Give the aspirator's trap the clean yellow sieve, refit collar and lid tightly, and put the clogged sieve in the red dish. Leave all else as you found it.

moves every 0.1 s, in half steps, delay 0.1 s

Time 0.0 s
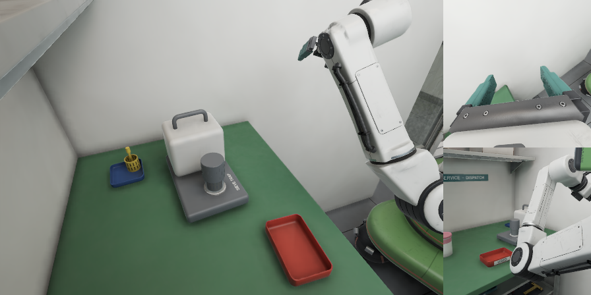C535 R564549421493554584595529489094e592583328

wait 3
Re507498501
Re513498501
R500502500e515496500
Re518496501
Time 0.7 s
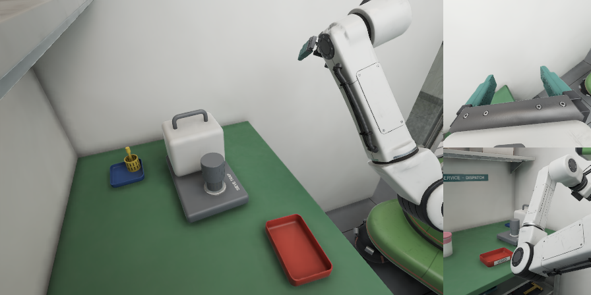C535 R564549421493554584595529488094e594582328

Re520494502
Re523492503
Re525490502
Re528488503
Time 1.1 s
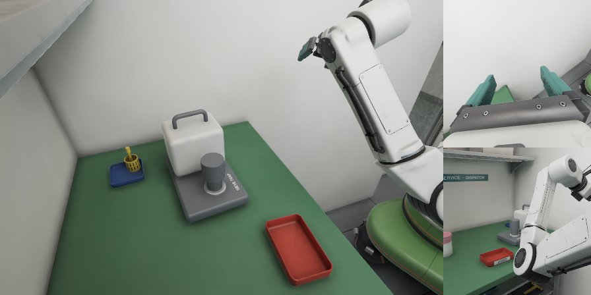C535 R564549421493554584595529488094e599580329

Re529488502
Re530486504
Re531486506
Re531484506
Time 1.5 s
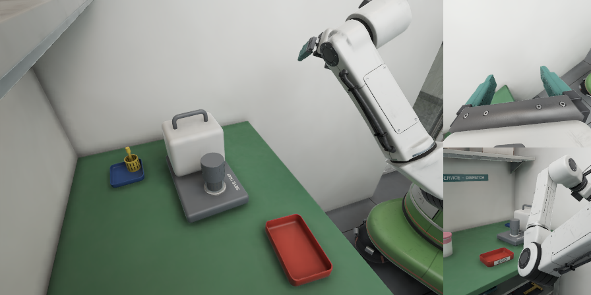C535 R564549421493554584595529489094e604578329

Re531484506
Re531482506
Re532482508
Re532480508
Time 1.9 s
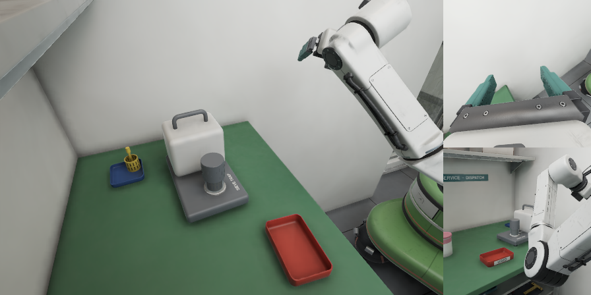C535 R564549421493554584595529489094e610575331

Re532480508
Re530478509
Re528480510
Re523482507
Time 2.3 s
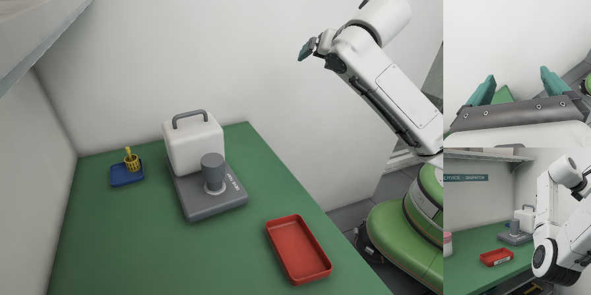C535 R564549421493554584595529489094e617571332

R500498500e518486505
Re513488505
hold
Re507492501
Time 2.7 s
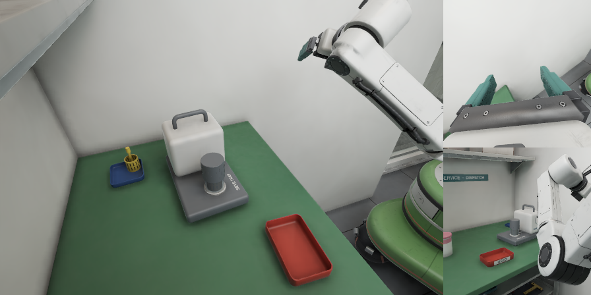C535 R564549421493554584595529489094e621568334

hold
hold
hold
hold
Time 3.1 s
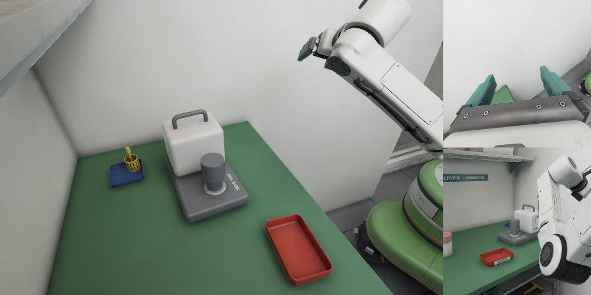C535 R564549421493554584595529489094e622567334

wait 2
R500498500499502503500
R497500499498502505500
R496502500497504508500
R493504499497506512500
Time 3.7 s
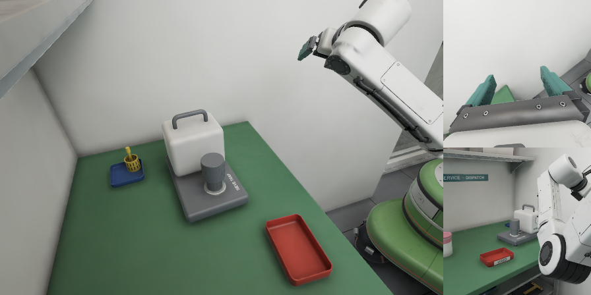C535 R563549421493555583594531487094e622566334

R490504498496508517500
R488504497495508519500
R488506497493510523500
R485508496492514526500
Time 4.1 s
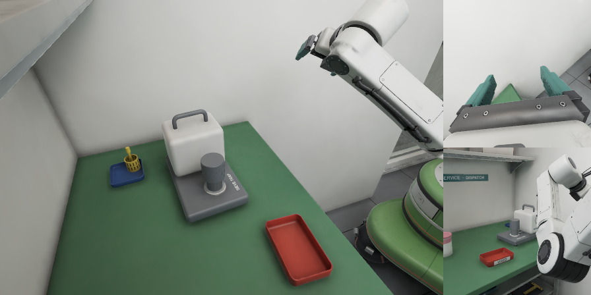C535 R561550420491556582590541482094e621566333

R482510495489516529500
R480510494488518532500
R480510494487518534500
R476512491486520537500
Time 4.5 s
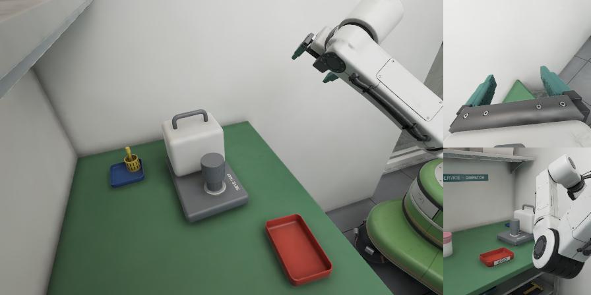C535 R558552419488560579577556469094e618564331

R474512490485522539500
R473514488483526540500
R473516488482528543500
R470514487479530546500
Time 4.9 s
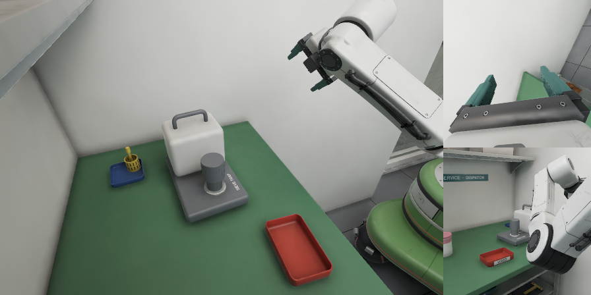C535 R552555417483565574548571448094e615561328

R469514485477532547500
R468516481474534546500
R465516480472536547500e485482485
R464516478471536548500e485482487
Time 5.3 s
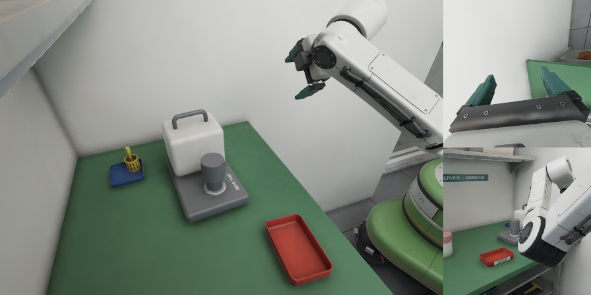C535 R545559413477570567509570429094e611557324

R464516477469538549500e485482485
R462514473467542549500e483480481
R462514473464544548500e483478481
R461514471464544546500e485476480
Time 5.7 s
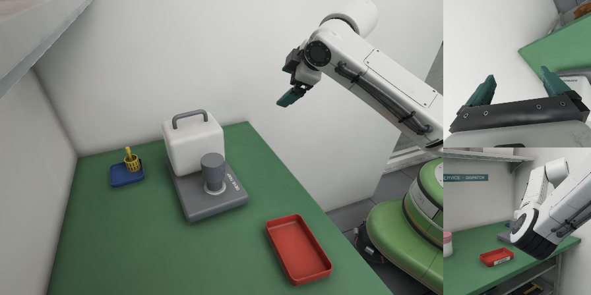C535 R538562409470574560470552420094e609554322

R460514469462546547500e485476480
R461514467459546546500e485476480
R461512465458548544500e485476480
R460510463457548541500e486474482
